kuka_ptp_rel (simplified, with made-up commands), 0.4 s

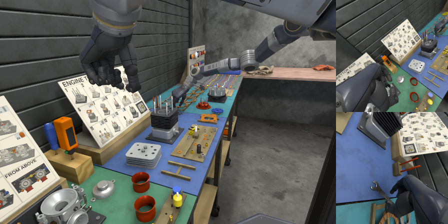R joints 39 57 -70 33 92 -44 -90, 660 -340 38, 28 -20 -94, 56 83 -1, 15, tips 15 25 124, 15 68 125, 7 44 74, -10 40 66, -21 39 59. L joints 86 86 -70 80 106 -79 -22, 460 438 356, -6 -17 -98, -94 34 0, 8, tips 17 -31 106, 18 -63 107, 7 -44 74, -10 -40 66, -22 -39 59. Torso joints 674. Base. Camera 231 735 457, 39 -84 -37, -91 -41 -4

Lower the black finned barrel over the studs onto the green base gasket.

R: PTP_REL {A1 -1.28, A2 -1.59, A3 0.71, A4 -0.77, A5 -0.03, A6 2.07, A7 -1.20}
R: GRIP(15.0)
L: GRIP(7.2)
